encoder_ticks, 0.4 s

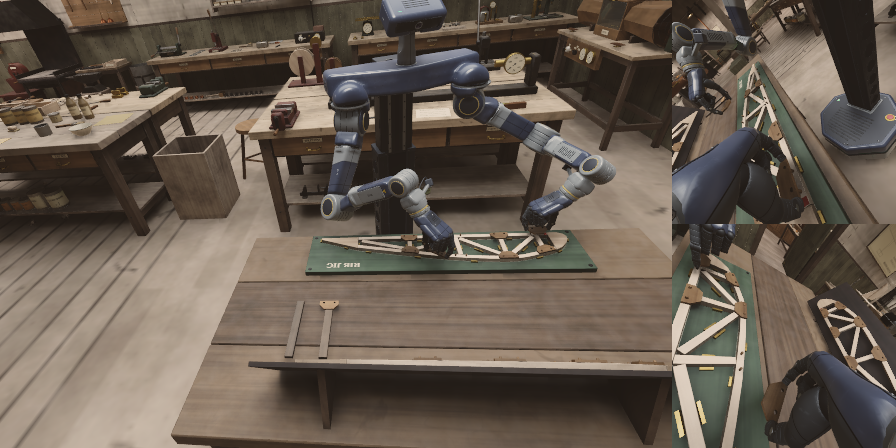R joints 32 34 -60 105 31 -82 2, 474 -57 88, 0 -1 -100, 79 61 0, 34, tips 15 13 124, 15 78 126, 7 45 63, -10 42 56, -22 41 51. L joints 64 61 -76 74 95 -99 -97, 431 305 62, 0 0 -100, 28 96 0, 34, tips 16 -12 124, 15 -77 126, 6 -45 63, -10 -43 56, -22 -42 51. Torso joints 630. Base. Camera 1238 -440 807, -81 9 -58, 19 98 -10
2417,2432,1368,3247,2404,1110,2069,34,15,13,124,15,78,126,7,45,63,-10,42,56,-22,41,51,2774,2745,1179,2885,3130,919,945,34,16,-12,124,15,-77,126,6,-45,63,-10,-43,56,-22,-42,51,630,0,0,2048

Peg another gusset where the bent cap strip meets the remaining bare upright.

2300,2530,1367,3134,2597,1161,1898,19,16,28,123,17,63,123,7,45,63,-10,42,56,-21,41,51,2775,2745,1180,2887,3131,918,947,19,15,-27,122,17,-62,123,6,-45,63,-11,-42,56,-22,-42,51,629,0,0,2048
